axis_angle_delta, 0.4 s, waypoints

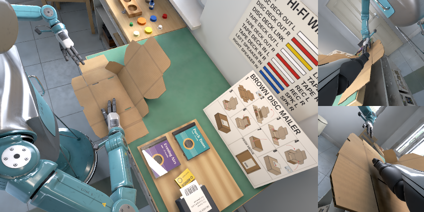R 377 -87 739, 11 29 -95, 31 90 31, 28, tips 56 104 74, 26 142 98, 4 152 103. L 322 311 779, 8 -31 -95, -22 92 -32, 29, tips 55 -104 74, 27 -144 97, 5 -153 102. Base. Camera 289 -439 1660, 32 32 -89, 87 -47 14

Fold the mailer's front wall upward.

right position: 2.0 0.8 2.2; rotation: -0.26 0.14 0.95 10.8; gripper: 1.7; thumb: 0.0 0.0 0.0; index: 0.0 0.1 -0.1; middle: -0.3 -2.1 1.7
left position: -8.6 -3.2 -2.3; rotation: -0.89 -0.24 0.38 9.3; gripper: 2.9; thumb: 0.0 0.0 0.0; index: 0.0 0.2 0.1; middle: -0.1 0.0 0.0
base: 0.0 -0.1 0.0
